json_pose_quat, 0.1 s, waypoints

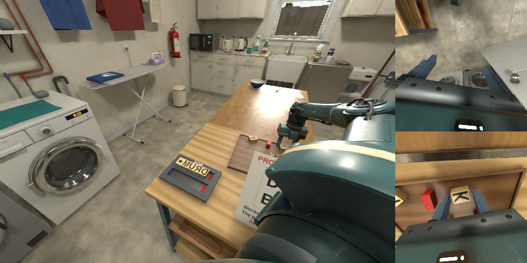R 243 -751 33, -1 0 -100, -85 -53 1, 52. L 430 263 388, 0 0 -100, 0 100 0, 110. Base. Head -40 36. Camera 97 -56 531, 62 -52 -59, -64 -77 0
{"right": {"position": [0.243, -0.751, 0.033], "rotation": [0.004, 0.875, -0.484, -0.003], "gripper": 0.052}, "left": {"position": [0.430, 0.263, 0.388], "rotation": [0.000, 0.000, 1.000, 0.000], "gripper": 0.110}, "base": [0.000, 0.000, 0.000], "head": [-0.696, 0.628]}

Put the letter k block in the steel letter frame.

{"right": {"rotation": [0.002, 0.876, -0.482, -0.002], "gripper": 0.000}, "head": [-0.692, 0.627]}
